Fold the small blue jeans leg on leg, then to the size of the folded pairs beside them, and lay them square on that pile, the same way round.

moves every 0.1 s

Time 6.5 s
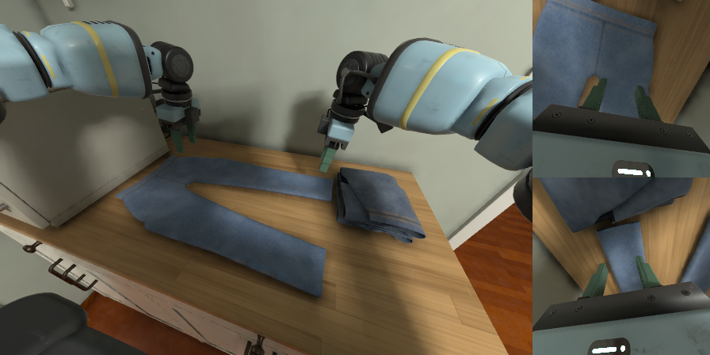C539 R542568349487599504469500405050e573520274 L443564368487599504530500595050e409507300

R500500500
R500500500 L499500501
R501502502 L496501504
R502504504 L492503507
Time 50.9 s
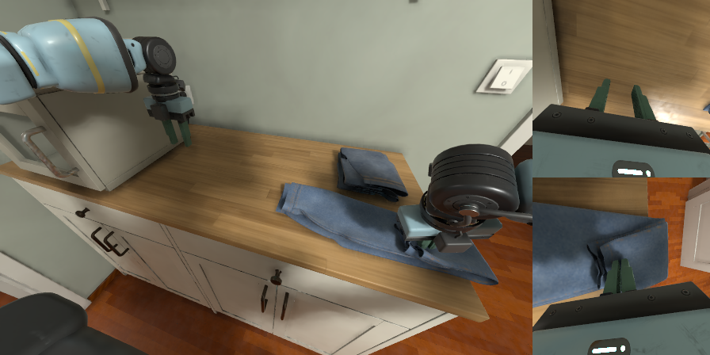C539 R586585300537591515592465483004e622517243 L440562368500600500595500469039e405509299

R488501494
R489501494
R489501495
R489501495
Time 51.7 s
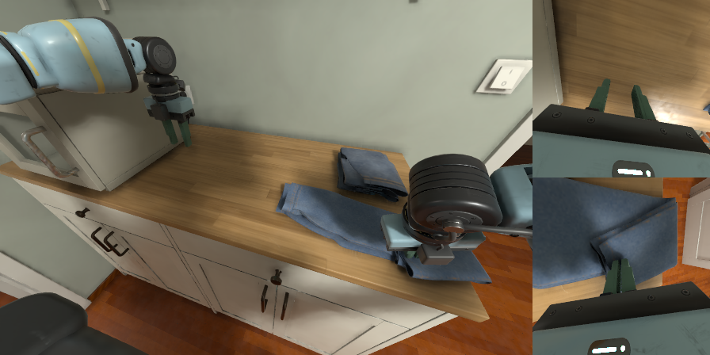C539 R576585295537591515592465483004e618516247 L440562368500600500595500469039e405509299

R494501497
R498500499500500500500
hold
hold
R501500501
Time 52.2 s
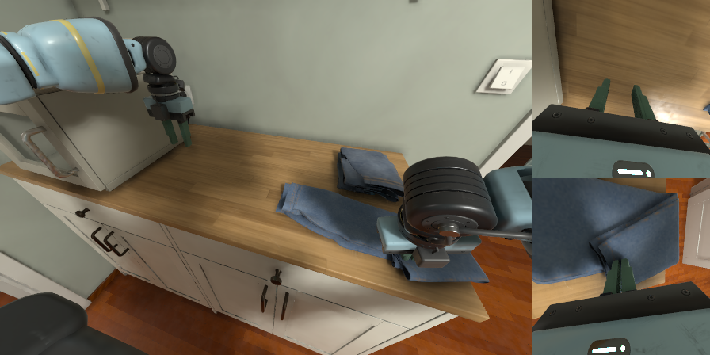C539 R574585294537591515592465483004e617516248 L440562368500600500595500469039e405509299

R503500503
R505501504
R506501504
R506500504
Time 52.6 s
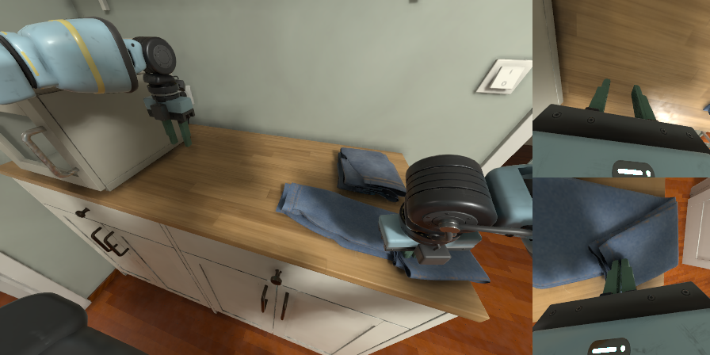C539 R576586296537591515592465483004e618516247 L440562368500600500595500469039e405509299

R507500505
R507500506
R507500506
R507500506
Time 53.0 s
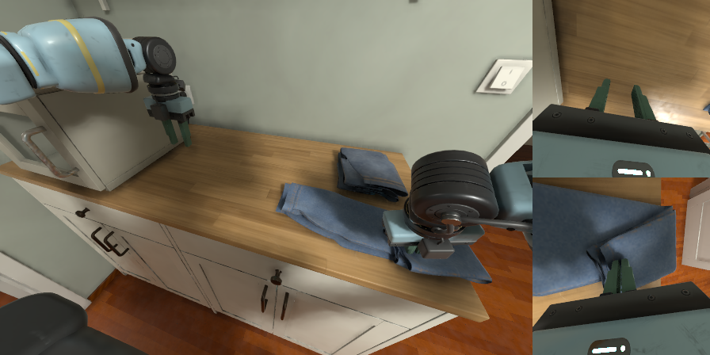C539 R579585298537592515592465483004e619517246 L440562368500600500595500469039e405509299

R508500506
R508500506
R507501505
R506501505
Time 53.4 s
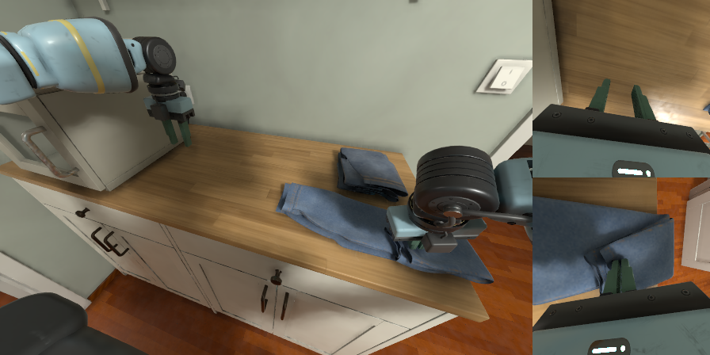C539 R582586300537592515592465483004e620518246 L440562368500600500595500469039e405509299

R506500505
R505500504
R504500503
hold
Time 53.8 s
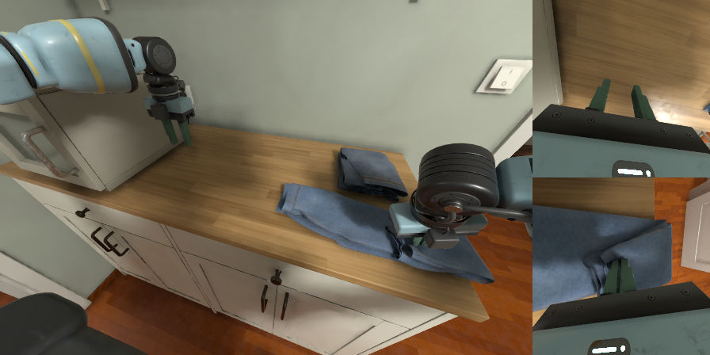C539 R584585302537592515592465483004e620518245 L440562368500600500595500469039e405509299

hold
hold
R501501500
R501503500
R500504500
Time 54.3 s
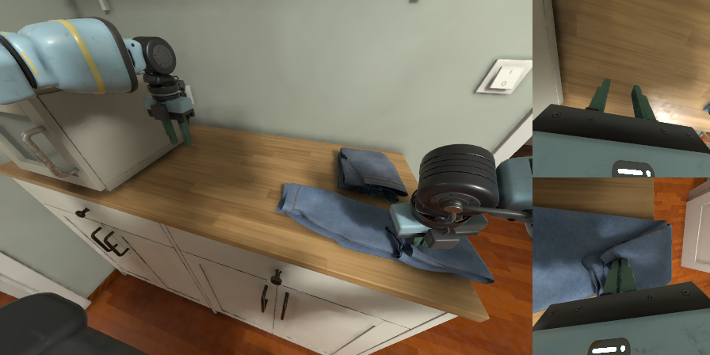C539 R584586302537591515592465483004e621518245 L440562368500600500595500469039e405509299

R500504500
hold
R501503500
R501504500
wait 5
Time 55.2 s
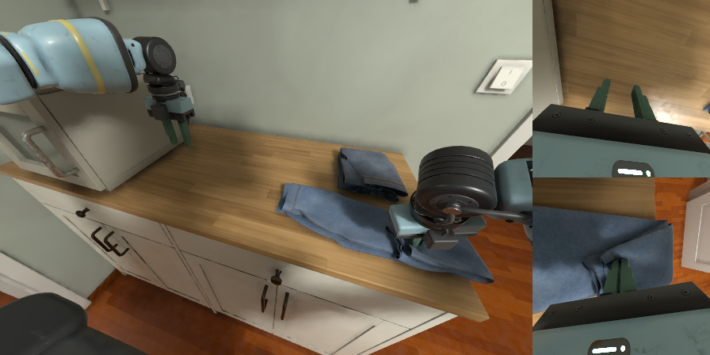C539 R584586302537591516592465483003e621519245 L440562368500600500595500469039e405509299

R500497500
R500493500
R500489501
R499486501
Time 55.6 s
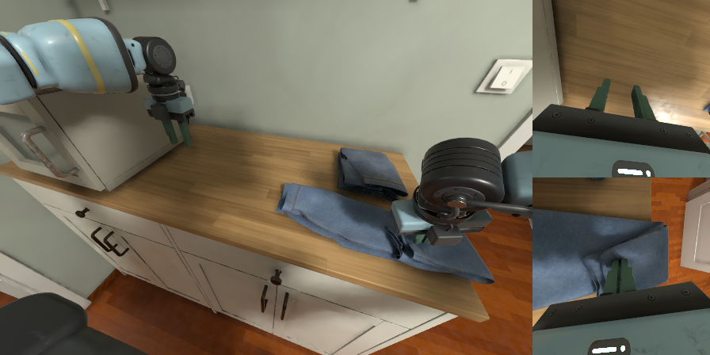C539 R584583302537591515592465483004e620517245 L440562368500600500595500469039e405509299

R497484501500500501500
R496485501499501503500
R494485502497502504500
R491486503497503505500
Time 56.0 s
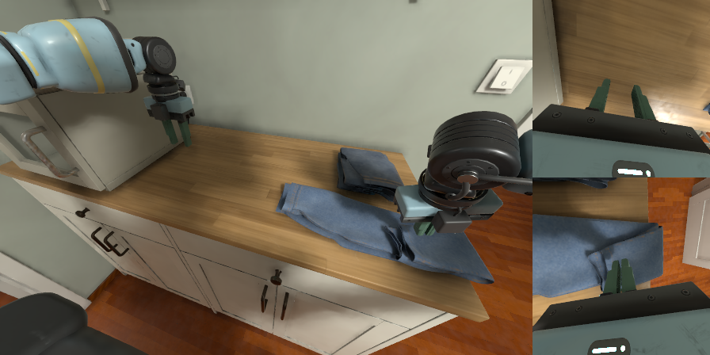C539 R582576303534593512593469482004e620515245 L440562368500600500595500469039e404509299

R488487505497503506500
R486488507496503506500
R484489509496503506500
R482491510497503505500
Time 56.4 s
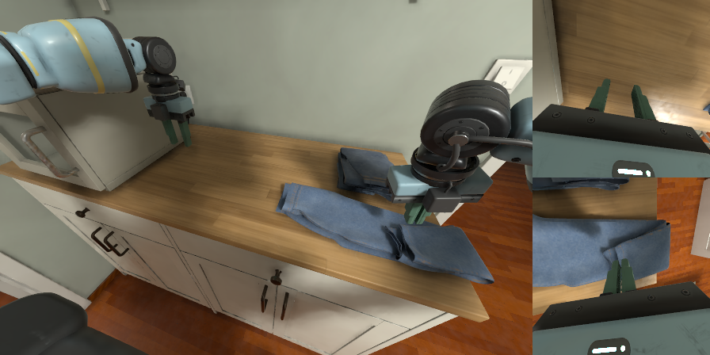C539 R576571306525597506595476479004e616514248 L440562368500600500595500469039e405509299

R482493510498503505500e486495512
R482494510498503504500
R484495509498502504500
R487498508498501503500
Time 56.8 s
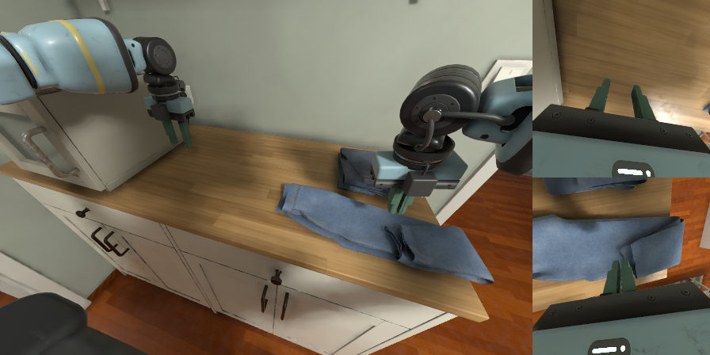C539 R569569310520598502595481476004e611513253 L440562368500600500595500469039e405509299

R493499505499501502500
hold
hold
hold
R494500503500500500540
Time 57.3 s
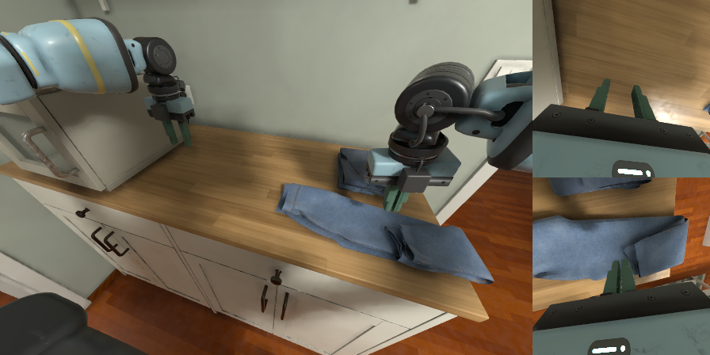C539 R567569311519598501595482475004e609513254 L440562368500600500595500469039e405509299

R488500506500500500540
R483501509499500501540
R481501510499501501530
R479501511500501501500
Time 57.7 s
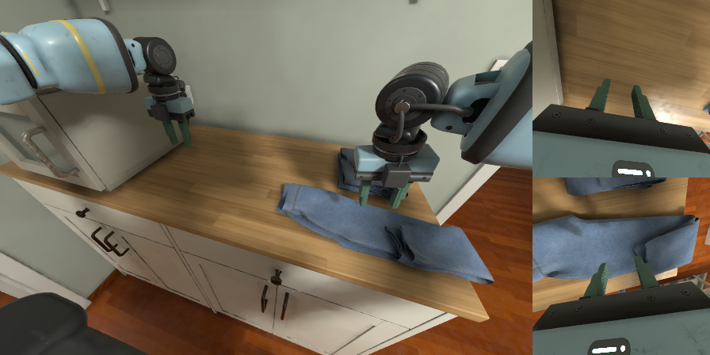C539 R561569315518598500595483475054e604513259 L440562368500600500595500469039e405509299

R478500511500501501500
R476501512500501502500
R474502513499501502500
R474502513499501501500e475501513
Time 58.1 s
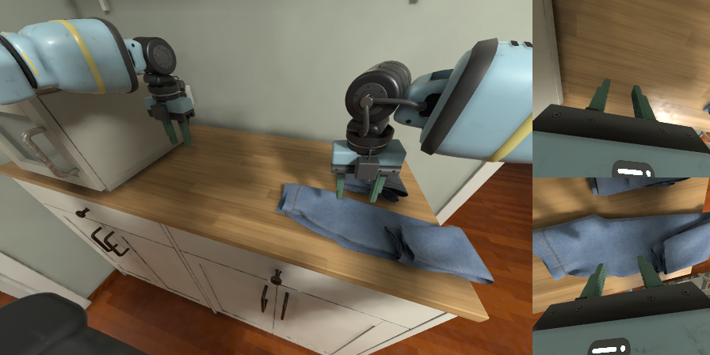C539 R551570320516599499595485474055e595515265 L440562368500600500595500469039e405509299

R474502514500501501500e473500513
R473502514500502501500
R474503513499502502500
R474503514
